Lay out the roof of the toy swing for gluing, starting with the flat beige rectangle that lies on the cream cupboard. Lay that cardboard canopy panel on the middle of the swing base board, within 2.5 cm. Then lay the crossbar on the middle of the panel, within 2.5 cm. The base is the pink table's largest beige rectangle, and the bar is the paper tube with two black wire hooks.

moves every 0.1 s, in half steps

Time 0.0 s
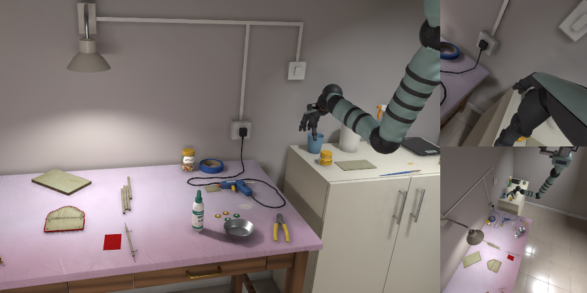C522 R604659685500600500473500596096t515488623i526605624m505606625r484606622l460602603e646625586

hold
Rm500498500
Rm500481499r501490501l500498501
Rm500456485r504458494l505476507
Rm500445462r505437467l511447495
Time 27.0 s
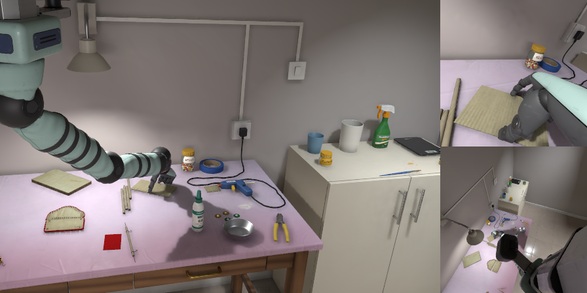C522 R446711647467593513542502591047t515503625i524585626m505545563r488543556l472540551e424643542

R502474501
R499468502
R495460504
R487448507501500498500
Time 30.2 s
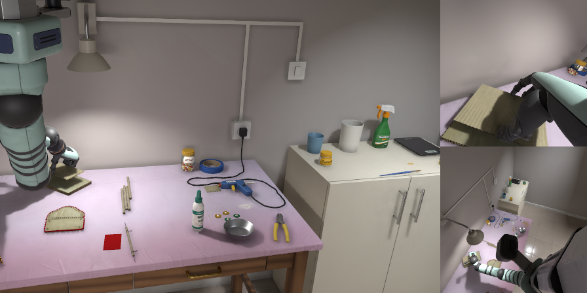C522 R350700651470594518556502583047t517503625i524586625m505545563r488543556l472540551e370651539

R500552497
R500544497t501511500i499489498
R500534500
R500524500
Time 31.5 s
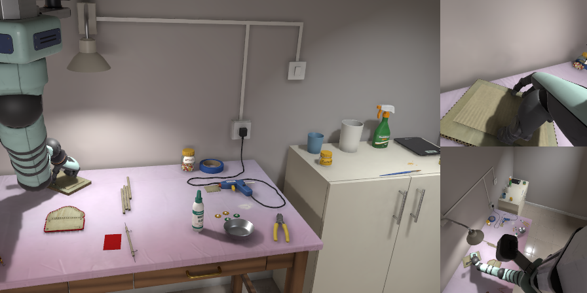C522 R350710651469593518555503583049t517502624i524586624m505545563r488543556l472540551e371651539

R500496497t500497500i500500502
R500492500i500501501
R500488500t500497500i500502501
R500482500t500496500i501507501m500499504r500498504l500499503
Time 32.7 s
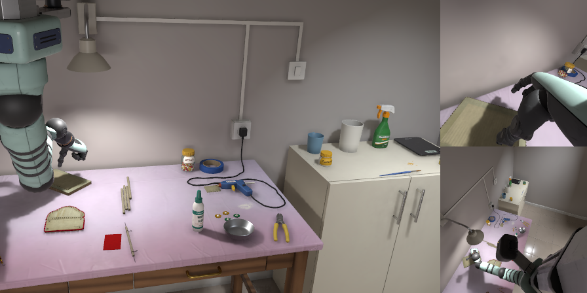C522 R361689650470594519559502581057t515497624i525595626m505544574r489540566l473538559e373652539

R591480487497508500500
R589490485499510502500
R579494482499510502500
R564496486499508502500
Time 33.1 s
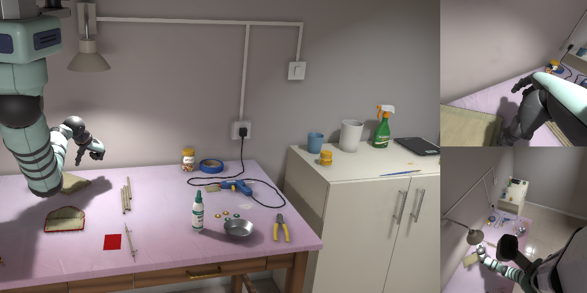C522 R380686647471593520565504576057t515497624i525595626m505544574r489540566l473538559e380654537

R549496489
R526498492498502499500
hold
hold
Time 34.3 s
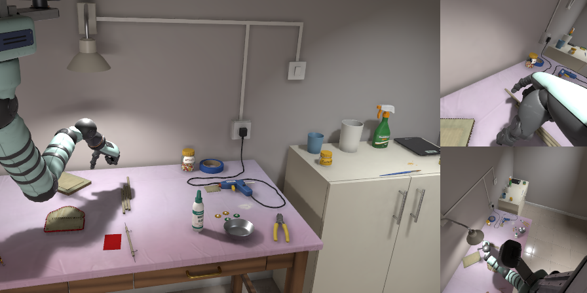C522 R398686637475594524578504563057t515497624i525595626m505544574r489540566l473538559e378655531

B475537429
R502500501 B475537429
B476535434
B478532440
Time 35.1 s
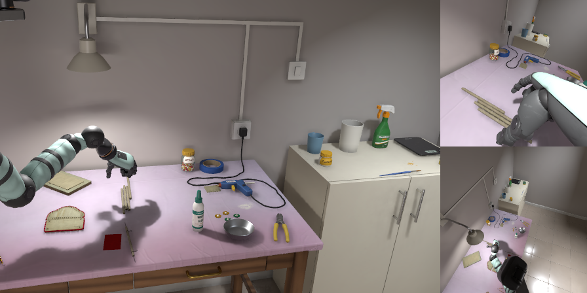C522 R418686617484594531593504535057t515497624i525595626m505544574r489540566l473538559e365655522

hold
hold
hold
hold
hold
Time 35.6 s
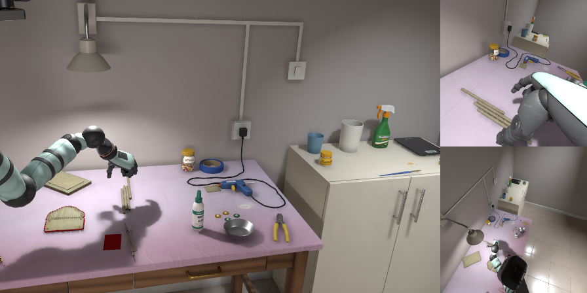C522 R419686618484594531593504535057t515497624i525595626m505544574r489540566l473538559e365655522

R515508477500502500500t500502500i500499500
R532518449499506502500t500506500i500496500
R543524424500508503500t499508496i499492496
R543524417502510501500t500510491i500490492
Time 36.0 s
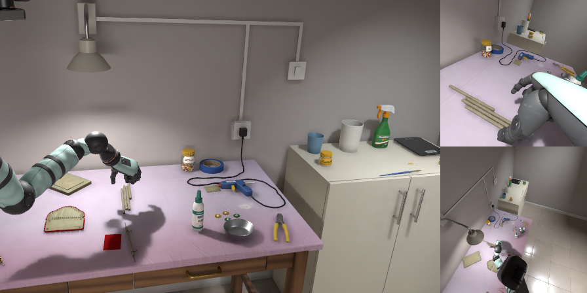C522 R425689608484594532595505532049t515503624i524590625m505544574r489540566l473538559e366659516

R541524410499510502500t500510487i499490488
R538522408499510502500t500510488i499491488
R535522406500512503500t500510492i499491492
R528522401500512503500t500511496i499491496
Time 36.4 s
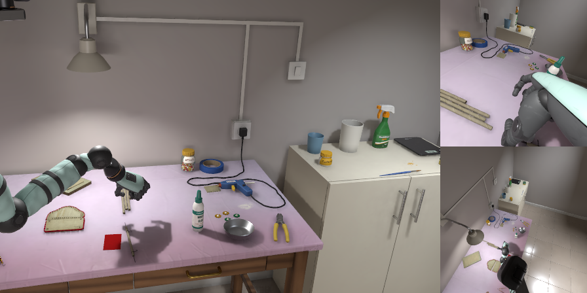C522 R433694588485593533597507524028t515517610i524576611m505544574r489540566l473538559e366665502

R523520401499510502500t500508499i499490499
R517522402499510502500i499495500
R513528404499512502500i500496500
R509536406497512500500
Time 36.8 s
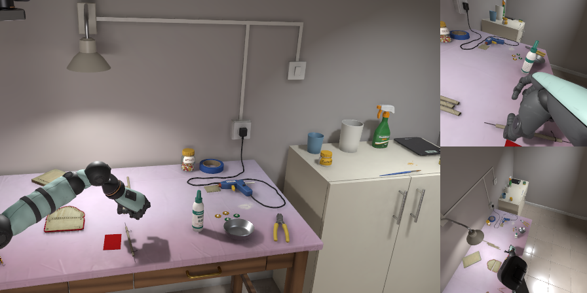C522 R437698569487593533598508517017t515524608i523568610m505544574r489540566l473538559e361669488

R504544422497510500500t500501500
R501548440499506502500t500502500
R498548466t500500499i500497499r500500499
R495546486502502501500t500499500i500499500r500499500
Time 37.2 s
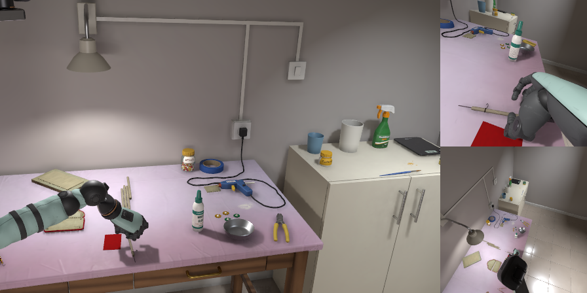C522 R438709553488594533599509511014t516526608i523566609m505544574r489540566l473538559e355671478

R494538498t500500499
R497530500t500501500i500501500r500500501
R500522500i500501500
R500516500
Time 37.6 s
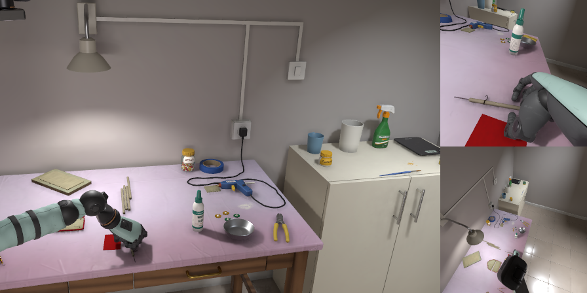C522 R437716552488593534599509510014t516526608i523566609m505544574r489540566l473538559e353671477

R500508500
hold
Ri500501501
hold
Rt500502500i500500501
Rt500505500i500496501
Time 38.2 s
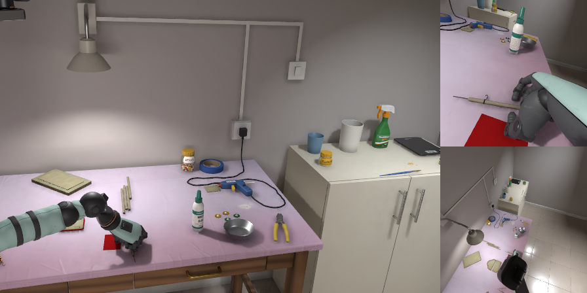C522 R438717553488593534599509510012t516527608i523565609m505544574r489540567l473538559e353671477

hold
Rt500504500i500496500
Ri500496500
Rt500502500i500496500
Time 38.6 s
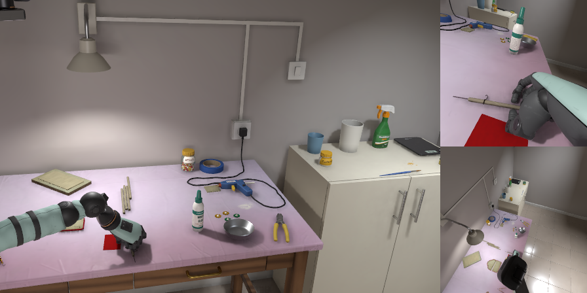C522 R438717553488593534599509510005t516532608i522559609m505544574r489540567l473538559e353671477

Rt500502500i500496500
Rt500503501i500496501
Rt500503501i500496501
Rt500503500i500496500
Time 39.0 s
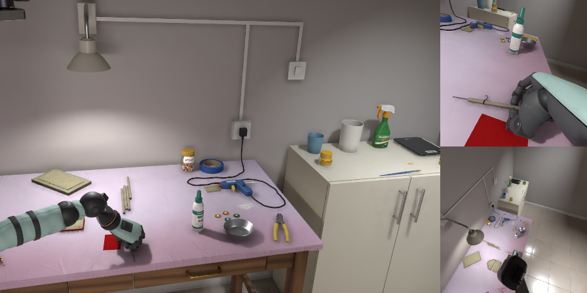C522 R438717553488593534599509510000t516535608i522554610m505544574r489540567l473538559e353671477

Rt499504500i499495500
Rt499500499i500499499r500500499
Rt500502499i500498498m500500498r500500498l500500498
Rt500503498i500497497m500500497r500500497
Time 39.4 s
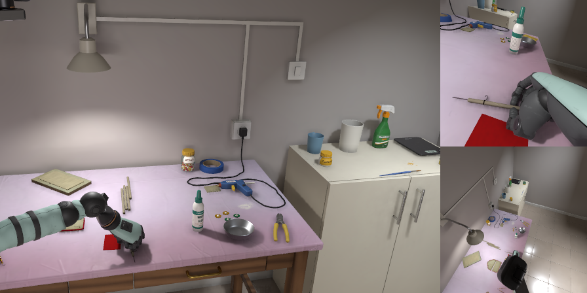C522 R438717553488593534599509510000t516535608i521553609m505544573r489540565l473538558e353671477

Rt500504499m500500497r500500497l500500497
R498496499i500497499m500500497r500500497
R501488498m500500497r500500497l500500498
R500480500t501503499m500500497r500500497l500500498
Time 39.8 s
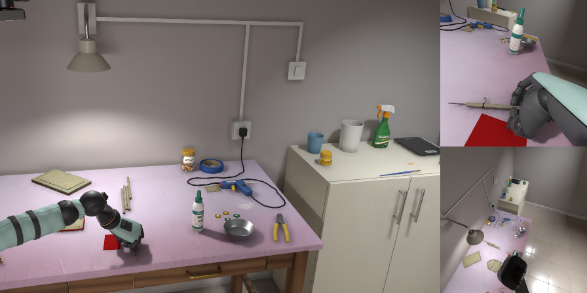C522 R438715552488593534599509510000t515536608i521553609m505544569r489540561l473538556e353671477

R502474501t501502499i500498499m500500497
R503468500r500501499l500501499
R506460502498500499500m500500499
R504450511497498498500m500500501
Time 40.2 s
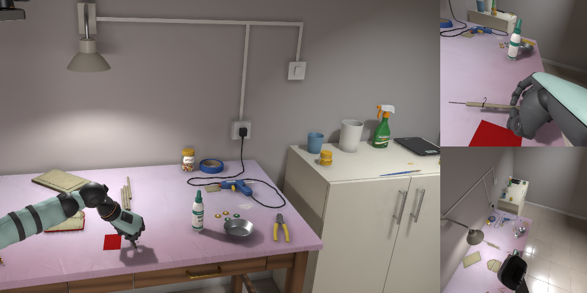C522 R438707553489594533599509510000t515536608i521553609m505544567r488541560l473538554e354671478

R499442527498496499500
R487448553499492502500
R479462577500486503500
R474482593502484501500
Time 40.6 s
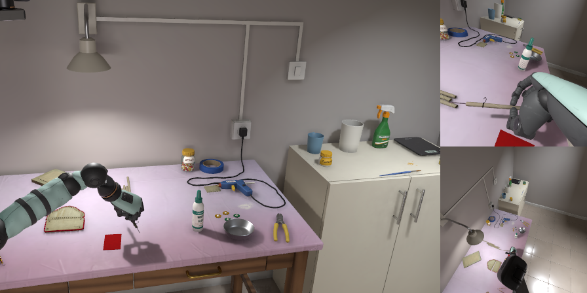C522 R435697566485594532598509518000t515536608i521553609m505544568r488541560l473538554e359670487

R471500597500484500500
R465504599500484500500
R461502596500484500500
R457502593500484500500
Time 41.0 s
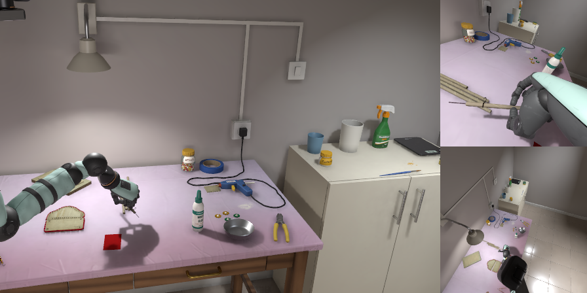C522 R427698587482594530595509530000t515536608i521553609m505544568r488541560l473538554e363667497

R452500592500484500500t501503499i500497499
R449498589500486500500t501502499i500498499
R444498586500486500500
R440498582500484500500
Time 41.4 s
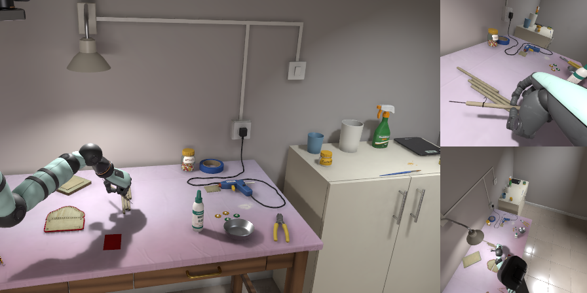C522 R414698606479594527591509540000t516536608i521553609m505544568r488541560l473538554e363663508

R436496580500484500500r500500501
R433494577503486500500
R430494575503486500500
R425494568500486500500
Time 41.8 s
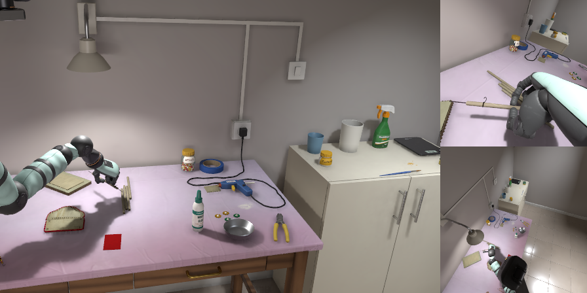C522 R399697623476594525586509550000t516536608i521553609m505544568r488541561l473538554e361659518

R423492567500484500500
R420492565502484501500
R419492559502486501500
R415490556500486500500
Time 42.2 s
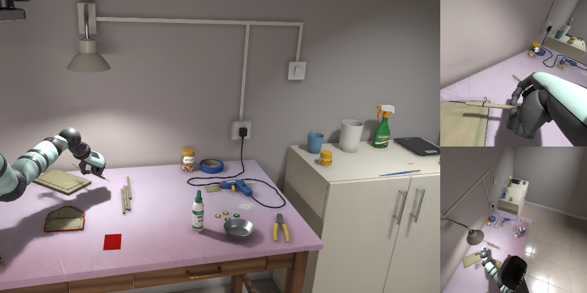C522 R381695637473594522580509560000t516536608i521553609m505544568r488541561l473538554e356654527

R411490553500486500500
R411490550502486501500
R410490545502486501500
R415488538500488503500
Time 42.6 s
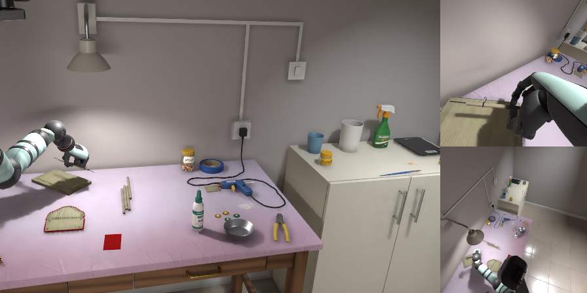C522 R361693647470594519573509568000t516536608i521553609m505544568r488541561l473538554e350648535

R423488532499488502500
R439492524500490500500
R452494516502494501500
R474496508502496501500
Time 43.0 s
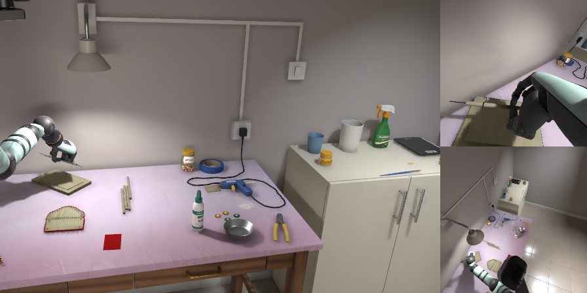C522 R348691652469593518568509572000t516536608i521553609m505544568r488541561l473538554e345644539

hold
hold
hold
R500528500
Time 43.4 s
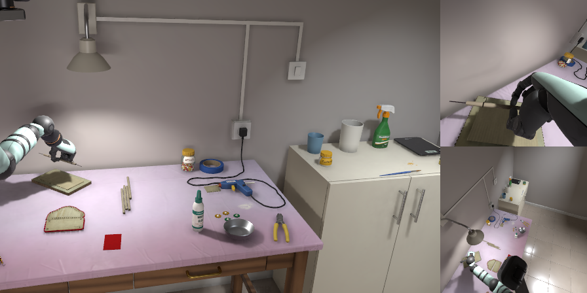C522 R348692652468593518568509573000t516536608i521553609m505544568r488541561l473538554e344644539

R500554497
R499562494
R500558497
R498548499
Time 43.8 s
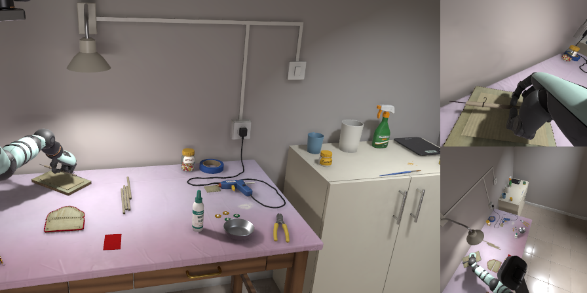C522 R348705651468593517568510573000t516536608i521553609m505544568r488541561l473538554e345644539

R498538499
R500532500
R503524500
R501518498
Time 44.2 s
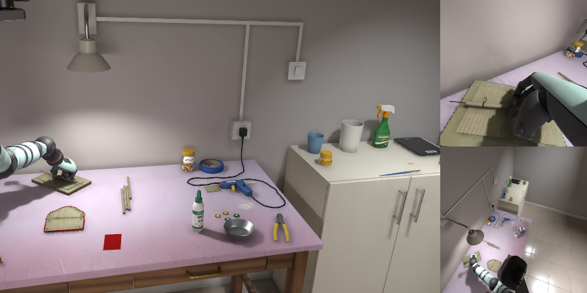C522 R348712651468593517568509573000t516536608i521553609m505544568r488541561l473538554e345643540

R500514500
R500508500
hold
hold
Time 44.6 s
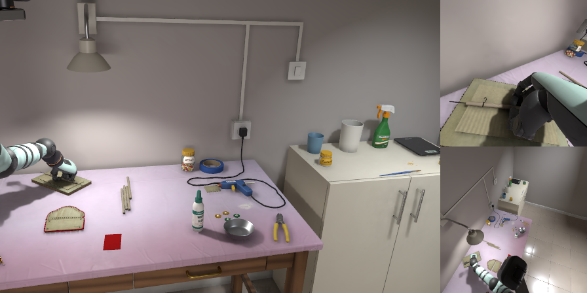C522 R348713651468593518568509573000t516536608i521553609m505544568r488541561l473538554e345642540

hold
Ri500498500
R500500500t500501500i500499500
R500498500t500499500i500501500
hold
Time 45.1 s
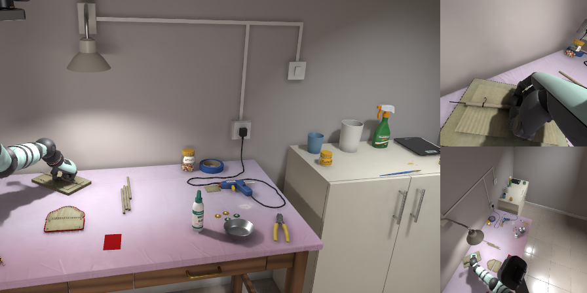C522 R348713651468593517568509573000t516535608i521553609m505544568r488541561l473538554e345642540

R500496500t500499500i500501500
R500492500t500499500i500501500
R500482500t500497500i500504500
R500474500498500499500t500493500i501509500m500500503r500499503l500499502
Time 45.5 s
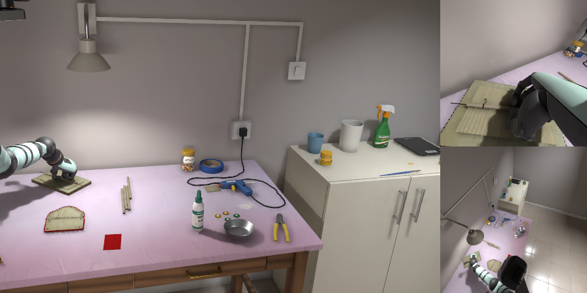C522 R348711651468593518568509573001t516533608i522555609m505544568r488541561l473538554e345643540

R500464503t500490501i501512500m500500505r500499504l500499504
R503454502t500491499i501512500m500500505r500499504
R514442501500502500500t500489500i501511500l500500503
R527432501500506500500t500489503i501511501m500500502
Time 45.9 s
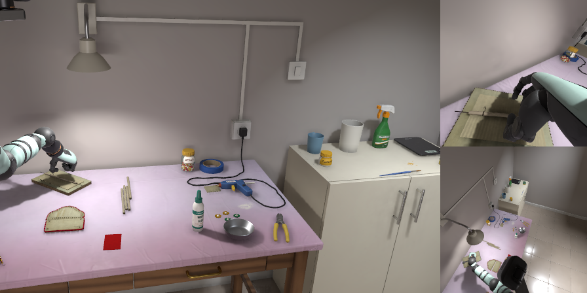C522 R349701651469593517568509572020t516522608i523570609m505544573r489540565l473537558e345644539

R550424501498508499500t500489507i501511505r500500501
R570426498498510499500t500488512i501510508
R582434492500514500500t500488513i501511512
R583444488500514500500t499489509i500507511
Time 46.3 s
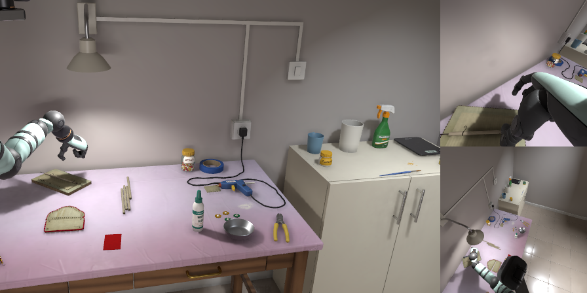C522 R363685650471594520574509566043t515506620i524584619m505544574r489540566l473538559e349643540

R571454489500512500500t500490504i501508507
R557462491500510500500t500491501i501510503
R532480494t500490500i501511501
Rt500491499i501511499
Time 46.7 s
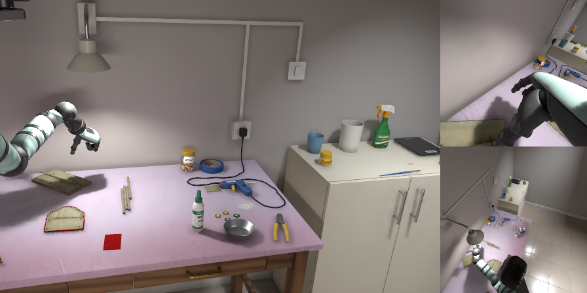C522 R376677649472593522579509561062t515494624i525598626m505544574r489540566l473538559e353641541

hold
R497500500i500503499
hold
hold
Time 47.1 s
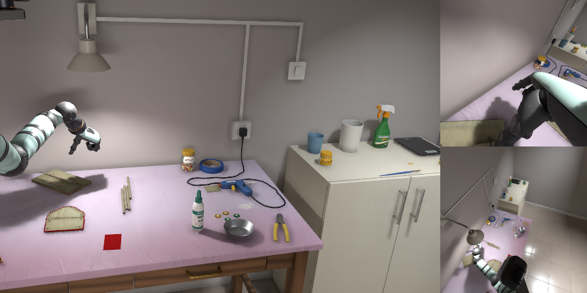C522 R376677649472594522579509561070t515488623i526603625m505544574r489540566l473538559e353641541

hold
hold
hold
hold
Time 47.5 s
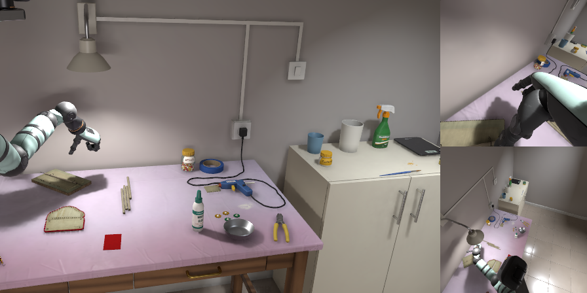C522 R376677649472594522579509561070t515488623i526603625m505544574r489540566l473538559e353641541

hold
hold
hold
hold
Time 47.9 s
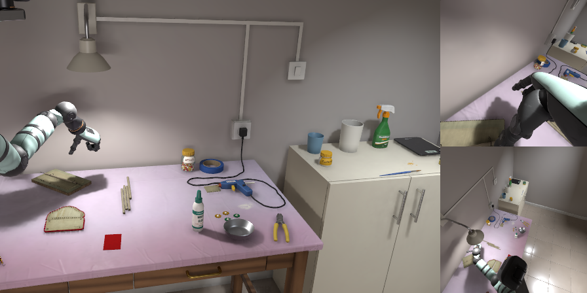C522 R376677649472594522579509561070t515488623i526603625m505544574r489540566l473538559e353641541

done
